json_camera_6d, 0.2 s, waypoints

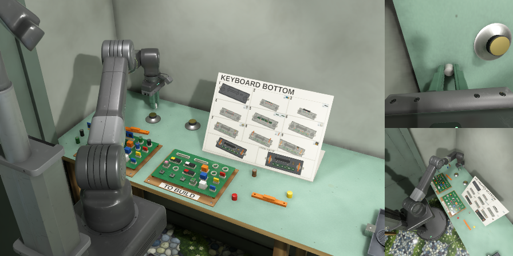R -164 -103 1946, 2 82 57, -48 51 -72, 18. Base. Camera 1039, -2 -82 -57
{"arm": {"position": [-0.164, -0.103, 1.946], "rotation": [0.878, 0.253, -0.406, -0.478, 0.508, -0.717], "gripper": 0.018}, "base": [0.000, 0.000, 0.000]}

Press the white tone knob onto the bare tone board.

{"arm": {"position": [-0.163, -0.123, 1.924], "rotation": [0.878, 0.254, -0.406, -0.478, 0.509, -0.716], "gripper": 0.000}, "base": [0.000, 0.000, 0.000]}
